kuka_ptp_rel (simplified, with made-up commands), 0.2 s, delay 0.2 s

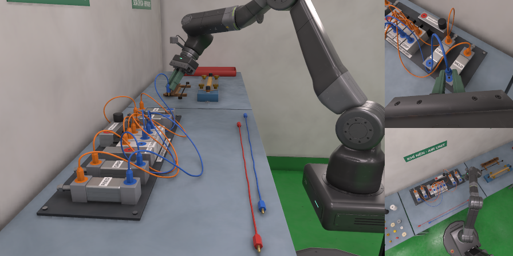R joints 33 42 55 38 73 -82, 643 -280 940, 48 40 -78, 65 -76 1, 14. Torso joints 320. Base. Camera 457 857 1194, 9 -93 -34, -100 -9 -1

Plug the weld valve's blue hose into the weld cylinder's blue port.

PTP_REL {A1 0.11, A2 0.67, A3 0.70, A4 0.33, A5 -0.95, A6 -1.05}
GRIP(0.3)
